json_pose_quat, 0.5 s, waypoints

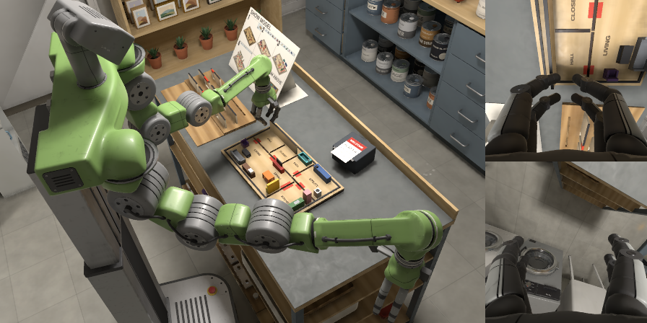R 623 -465 298, 0 0 -100, 76 64 0, 126, tips 18 -74 147, 18 74 147, -18 74 147, -18 -74 147. L 518 434 109, 2 -1 -100, -95 -30 -2, 17, tips 18 17 147, 18 -17 146, -18 -16 146, -18 17 147. Base. Camera 244 -926 1353, 8 68 -73, 97 -21 -10
{"right": {"position": [0.623, -0.465, 0.298], "rotation": [0.000, -0.422, -0.907, -0.002], "gripper": 0.126, "thumb": [0.018, -0.074, 0.147], "index": [0.018, 0.074, 0.147], "middle": [-0.018, 0.074, 0.147], "ring": [-0.018, -0.074, 0.147]}, "left": {"position": [0.518, 0.434, 0.109], "rotation": [0.002, -0.805, 0.593, -0.010], "gripper": 0.017, "thumb": [0.018, 0.017, 0.147], "index": [0.018, -0.017, 0.146], "middle": [-0.018, -0.016, 0.146], "ring": [-0.018, 0.017, 0.147]}, "base": [0.000, 0.000, 0.000]}

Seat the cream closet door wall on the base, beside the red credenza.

{"right": {"position": [0.624, -0.465, 0.298]}, "left": {"position": [0.416, 0.599, 0.100], "rotation": [0.000, -0.796, 0.605, -0.002], "gripper": 0.018, "index": [0.018, -0.018, 0.146], "middle": [-0.018, -0.017, 0.146]}}
